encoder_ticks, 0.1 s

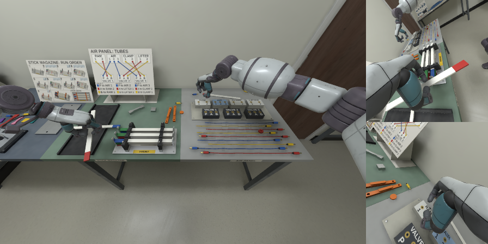R joints 102 40 -84 85 70 -52 21, 871 -130 959, -1 3 -100, 88 48 1, 15, tips 24 33 133, 26 83 135, 9 54 93. L joints 122 89 -110 112 116 -54 -59, 544 435 964, 3 1 -100, -36 93 0, 5, tips 24 -39 133, 27 -74 135, 9 -55 79. Torso joints 474. Base. Head 0 48. Camera 198 0 1434, 67 0 -74, 0 -100 0
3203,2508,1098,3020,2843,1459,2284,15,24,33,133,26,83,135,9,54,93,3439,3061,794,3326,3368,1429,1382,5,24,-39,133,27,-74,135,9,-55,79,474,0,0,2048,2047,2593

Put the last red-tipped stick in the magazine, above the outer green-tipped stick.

3212,2491,1094,2935,2799,1447,2359,15,24,33,133,25,83,135,9,54,92,3432,2993,792,3296,3436,1353,1229,0,25,-46,130,28,-68,132,9,-55,79,475,0,0,2048,2048,2592
